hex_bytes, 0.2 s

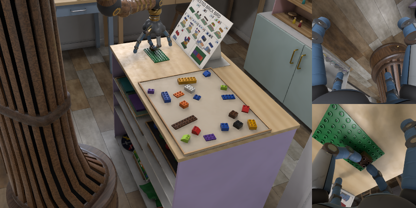R 34 980 1767, 0 100 0, -44 0 90, 25, tips 0 -22 163, 115 0 177, 0 22 162, -116 0 176. L -677 1147 1788, 0 100 0, 86 0 51, 195, tips 0 110 179, 110 0 179, 0 -110 179, -110 0 179. Base. Camera 1787, 3 62 78, 100 -5 0

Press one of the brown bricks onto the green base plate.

7FC8017D2800800800F32800800800800800800800800800800800800800800800800800800000800800800800800800800800800800800800800800800
